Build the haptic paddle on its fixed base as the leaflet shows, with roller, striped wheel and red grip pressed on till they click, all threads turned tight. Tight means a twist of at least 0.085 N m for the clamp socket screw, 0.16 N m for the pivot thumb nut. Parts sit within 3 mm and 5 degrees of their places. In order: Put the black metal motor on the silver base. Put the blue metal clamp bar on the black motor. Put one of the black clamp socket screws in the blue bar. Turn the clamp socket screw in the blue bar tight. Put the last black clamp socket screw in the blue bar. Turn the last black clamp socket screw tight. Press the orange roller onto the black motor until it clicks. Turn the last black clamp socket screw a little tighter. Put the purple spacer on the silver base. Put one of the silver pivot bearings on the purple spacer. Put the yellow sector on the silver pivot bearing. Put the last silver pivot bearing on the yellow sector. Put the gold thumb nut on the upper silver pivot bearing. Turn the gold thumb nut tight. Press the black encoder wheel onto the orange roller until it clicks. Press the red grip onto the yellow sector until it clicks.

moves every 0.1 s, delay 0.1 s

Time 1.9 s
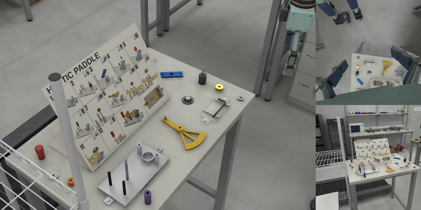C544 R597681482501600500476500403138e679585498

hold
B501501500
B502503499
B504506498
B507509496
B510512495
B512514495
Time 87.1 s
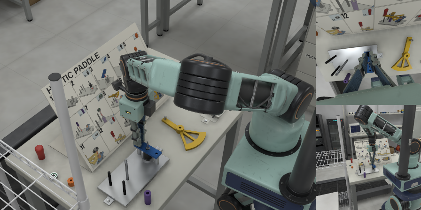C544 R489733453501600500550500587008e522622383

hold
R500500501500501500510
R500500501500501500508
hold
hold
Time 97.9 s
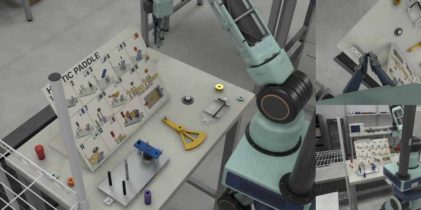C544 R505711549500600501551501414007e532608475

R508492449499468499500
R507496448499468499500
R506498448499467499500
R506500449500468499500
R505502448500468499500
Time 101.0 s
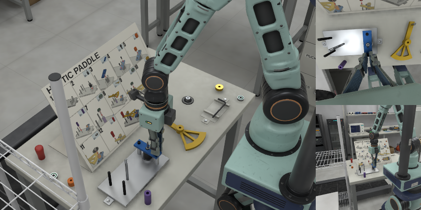C544 R503732442501600500542499591007e547587437

R498501501
R498502501500504500500
R498502501500524500500
R498503501500546501500
R498502501501556501500
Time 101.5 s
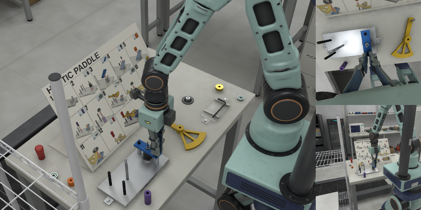C544 R502732442502600500555499583007e547587436

R498502501501557500500
R499502501500559500500e496501485
R499502501500559501500
R499502501501558500500
R499502502501558500500
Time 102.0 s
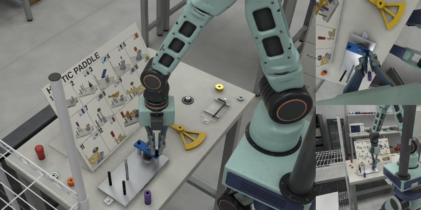C544 R502732442501600499600499491007e546587430

R500502502501559500500
R500502501501560500500
R500502501500558500500
R501502501500557500500e495504483
R501502501500559500500
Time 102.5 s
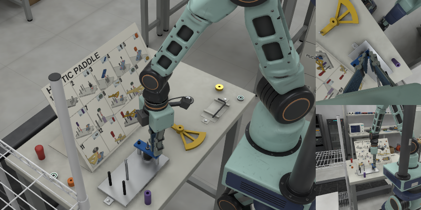C544 R502733442500600500537500407007e545588424

R501502501501559499500
R501502500500558499500
R501502500500559500500e496507479
R501502500501558500500
R501502500501558500500
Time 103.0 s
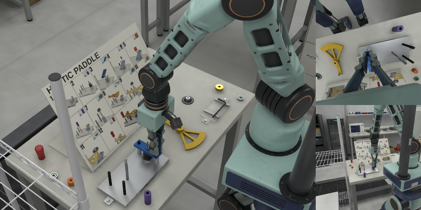C544 R502733443501600500434500425007e543591414

R501502500500559500500
R500502500500559500500
R500502499501558500500e494514472
R500502499501558500500
R500502499500557500500e494518471
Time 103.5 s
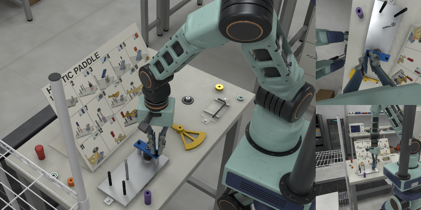C544 R502733443501600500403501524007e541595402

R500502500500558500500
R499502500501560500500
R499502500501555500500
R499502500501533500500
R499502500501512500500
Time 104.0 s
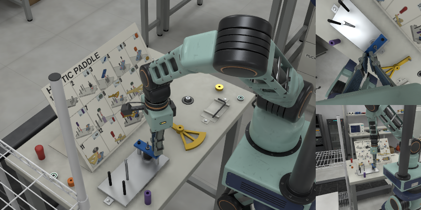C544 R502733442501600500475501597007e538605388

hold
hold
R499502501500500500510
R499502501500500500509
hold
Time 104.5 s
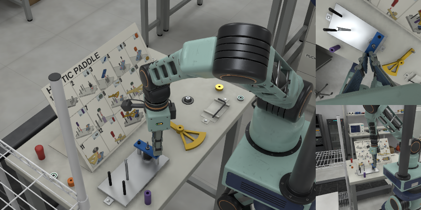C544 R502733442501600500485500599008e537606386

hold
R500500499500496500500
R500500499500476500500e503492508
R500499500500454500500
R500499501500445500500
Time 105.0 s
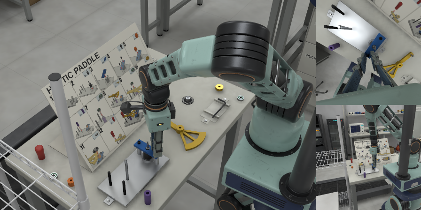C544 R502733442501600500469500595016e538605388

R500499500499443500500e505483525
R500499499499443500500
R500500500500443500500
R500500501500443500500
R500499500500443500500
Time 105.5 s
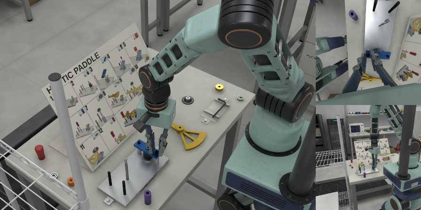C544 R502733443501600500402501519017e541595402

R499499500500443500500e504491520
R500499500500443500500
R500500500500443499500
R500500500500444499500
R499500499499442500500
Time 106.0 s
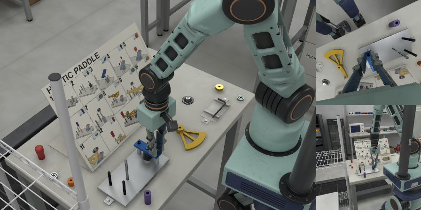C544 R502733443501600500438501422017e543590414

R500500500499444500500e503496515
R501500500500443500500
R500500499500443500500
R500500500500442500500
R500500501500444500500
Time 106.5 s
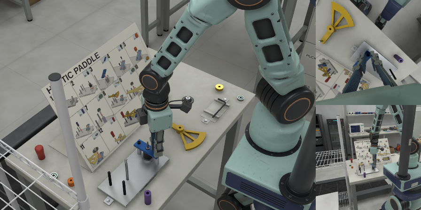C544 R502733442501600500542500409017e545588423

R500500500500444500500
R500500500500443500500e500499509
R500500500500443500500
R500501500500442500500
R500501500500443500500
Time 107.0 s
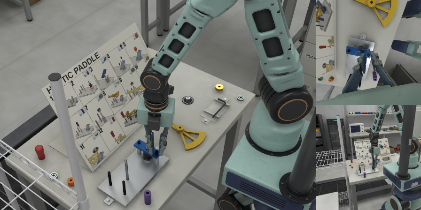C544 R502733442501600500600499495016e546587430

R500500500500447500483
R500500500500468500500
R500500500500489500500
hold
hold
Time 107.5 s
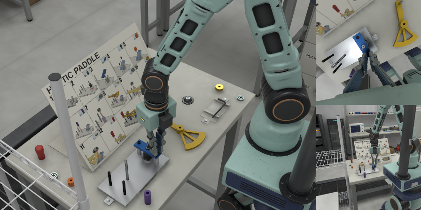C544 R502733443501600500578499563008e546587435

hold
R500500500500505500500
R500500500500525500500
R500500500500546500500e498501489
R500500499500555500500
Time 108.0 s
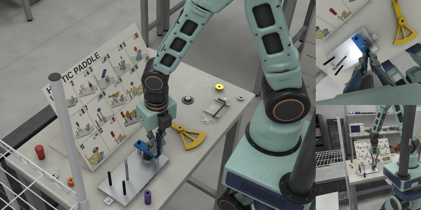C544 R502733443501600500587499549007e546587434

R500500499500557500500
R499500499500557500500
R499500500500557500500
R499500500500557500500e498502485
R499500500500558500500
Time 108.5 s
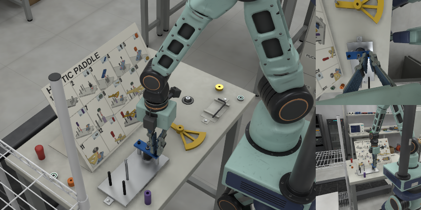C544 R502733443501600500585499448007e545588428

R499500500500557501500
R499500500500557501500
R499500500500558500500e497504482
R499500500501556500500
R499500500501558500500
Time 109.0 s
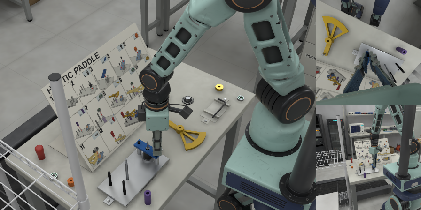C544 R502733442501600499493500400007e544589419

R499500501500557500500
R499500501500558500500
R499500501501557500500e497508477
R499500501501557500500
R500500501501557500500
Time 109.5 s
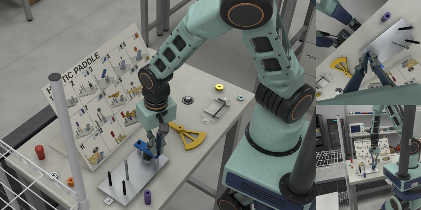C544 R502733442501600499408501461007e542592409

R500500501501558500500e496512472
R500500501501558500500
R500500501501558500500
R500500501501556500500e495518470
R501500501501558500500
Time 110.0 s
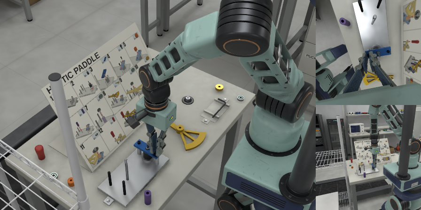C544 R502733442501600499422501563007e539599396

R501500501501553499500
R501500501501534499500
hold
hold
hold
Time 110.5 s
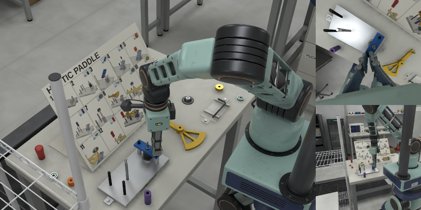C544 R502733442501600500485500599007e537606386

R501500501500500500510
R501500501500500500509
hold
hold
R500500500501487500500
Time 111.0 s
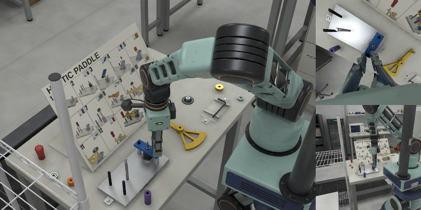C544 R502733443501600500485500599017e537606386

R500500500500464500500
R500499500500447499500e505484522
R500499500500443500500
R500500499500442500500
R500500500499442500500e504486525
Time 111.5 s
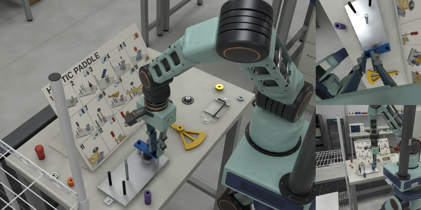C544 R502733442501600500419500558017e539600394

R499500500500443499500
R500500499500444499500
R500499500500444500500
R500499501499443500500
R500500500499443500500
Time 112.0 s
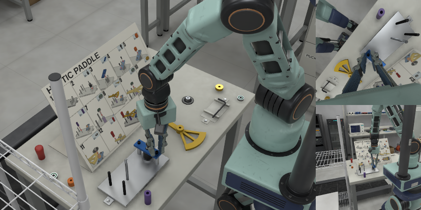C544 R502733443501600500411501455017e542593408

R500500500500443500500e502494517
R500500500500443500500
R500500499500444500500
R500500500500443500500
R500500500500443499500
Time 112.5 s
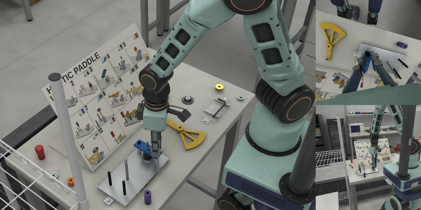C544 R502733443501600500498500400016e544589419

R500500500500443500500e502498512
R500500500500444500500
R501500500500442500500
R500500500500443500500
R500500500500443499500
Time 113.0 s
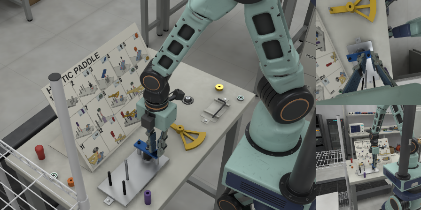C544 R502733443501600500588500453016e545588427

R500500500500443499500
R499500500499442500500e501500510
R500501500499442500500
R500501499500455500483
R500500500500479500500
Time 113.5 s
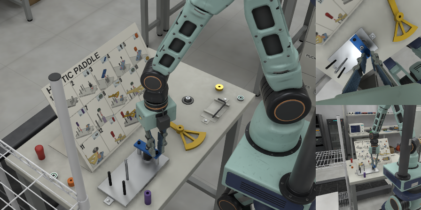C544 R502733443501600500584499554016e546588433

hold
hold
hold
hold
R500500500500513500500
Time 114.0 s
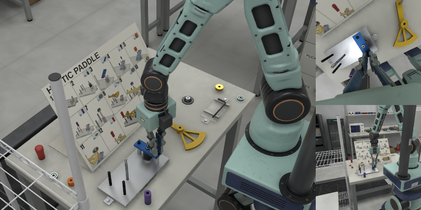C544 R502733443501600500578499563007e546588434

R500500500500536500500
R500500500500552500500
R500500500500557500500
R500500500501558500500e498501485
R499500500501558500500
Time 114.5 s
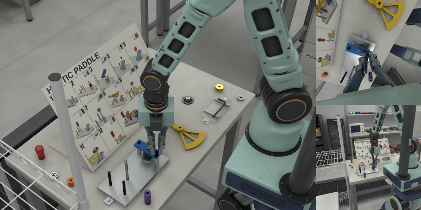C544 R502733443501600500599499487007e545588431

R499500500500557500500
R499500500500556500500
R499500500501557500500e499502484
R499500500501558500500
R499500500501558501500
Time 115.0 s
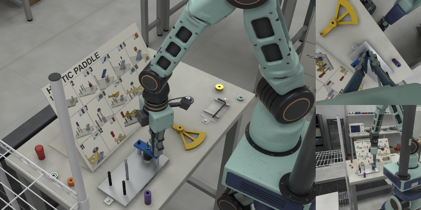C544 R502733442501600500535499406007e544589423

R499500500500558501500e498503482
R499500501500556500500
R499500501501557500500
R500500501501558500500
R500500501501557500500
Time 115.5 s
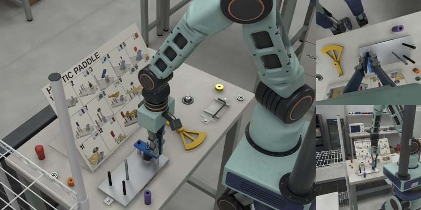C544 R502733442501600500433501426007e542591414

R500500501501556500500e497508476
R500500501501557500500
R500500501501557500500
R500499501501558500500e496513472
R500499501501558500500
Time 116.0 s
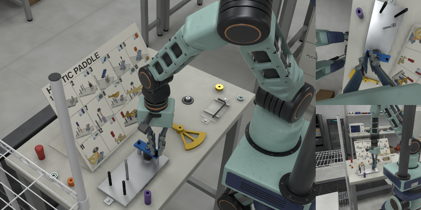C544 R502733442501600499403501525007e540595403

R500499501501557500500
R500499501501557500500e496519470
R500499501501557500500
R500499501501545500500
R500499501501522500500
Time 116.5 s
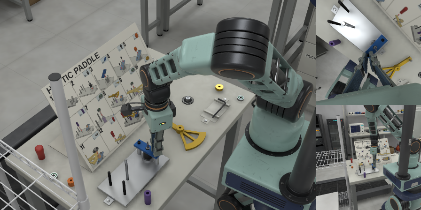C544 R502733442500600499475501597007e537604388

hold
hold
R500499501500499499510
R500499501500499499509
hold
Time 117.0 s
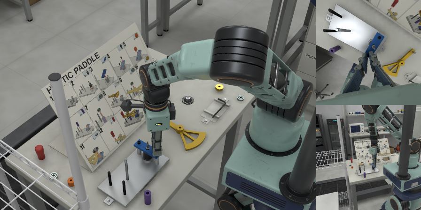C544 R502733443501600500486501599012e537607385

hold
R501501499501496500500
R501501500500476500500
R501500500500454500500
R500499501500444500500e506482524
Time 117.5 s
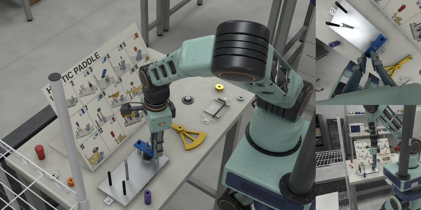C544 R502733443501600500461500592017e537605387

R500500500500443500500
R500500499500443500500
R500499500499443499500e504487525
R500499500499442499500
R499500500500443500500
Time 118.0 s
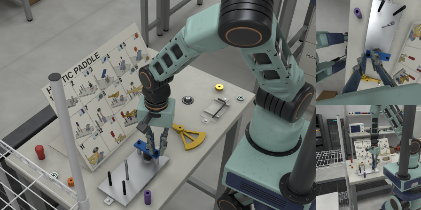C544 R502733443501600500400501507017e540596401

R500500500500444500500
R500500500500443500500e503492520
R500500500500442500500
R500500500500443500500
R500500500499444499500
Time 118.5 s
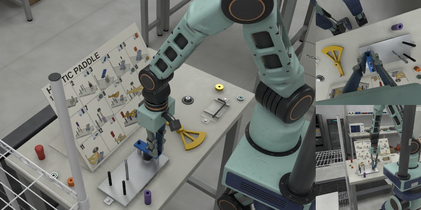C544 R502733443501600500447501415017e543591414

R500500500500443499500e502497515
R500499500500443500500
R501499499500443500500
R500500500500443500500
R500501500500443500500e500498511
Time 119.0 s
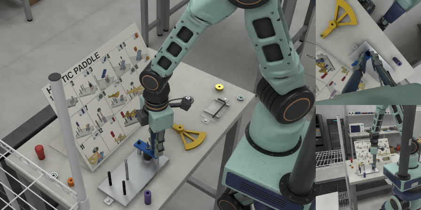C544 R502733443501600501551500414017e545588423

R500500500499444499500
R500500500500442499500
R500500500500442500500
R500501500500442500500
R500501500500444500500
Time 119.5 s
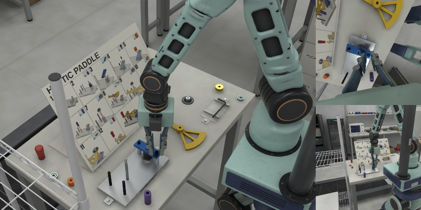C544 R502733442501600500600499506017e545588430

R500500500499448500483e501500508
R500500500499468500500
R500500500500488500500
hold
hold
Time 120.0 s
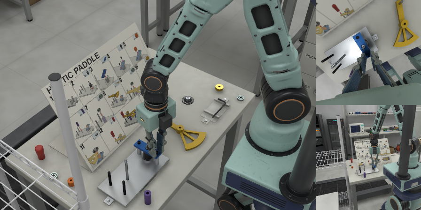C544 R502733443501600500578499562016e545588434

hold
hold
hold
R500500500500504500500
R500500500500524500500
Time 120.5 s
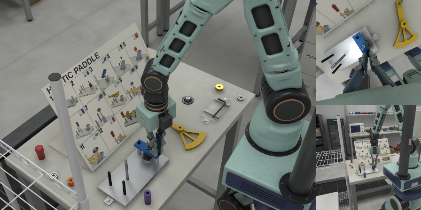C544 R502733443501600500579499562007e545588434

R500500500500546500500
R500500500500555500500
R500500500500556500500
R500500500500557500500
R499500500500557500500
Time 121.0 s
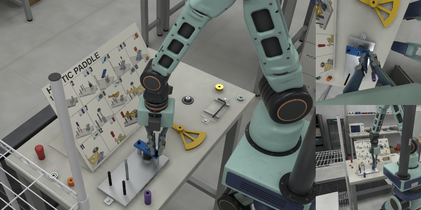C544 R502733443501600500597499478007e545588430

R499500500501558500500e498502483
R499500500501557500500
R499500500500557500500
R499500500500557500500
R499500500501557500500e498503482
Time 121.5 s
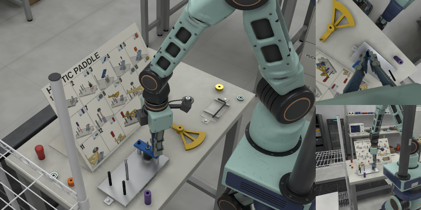C544 R502733443501600500524499403007e544589423

R499500500501557501500
R499500501501557501500e498505480
R499500501500557500500
R499500501500557500500
R499500501501557500500e497508477
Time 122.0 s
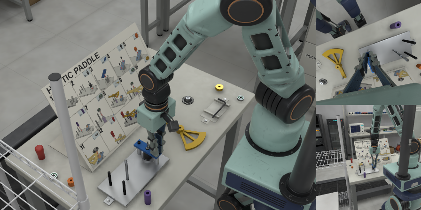C544 R502733442501600500425501433007e542591413

R500500501501557500500
R500500501501557500500e496511474
R500500501501558500500
R500500501501557500500
R500500501501557500500e496516471
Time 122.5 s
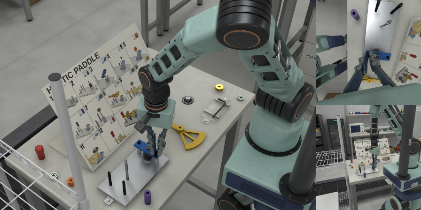C544 R502733442501600499407501536007e540596400

R500500501501557500500
R501500501501557500500
R501499501501553500500e496520473
R501499501501533499500
R501499501501512499500
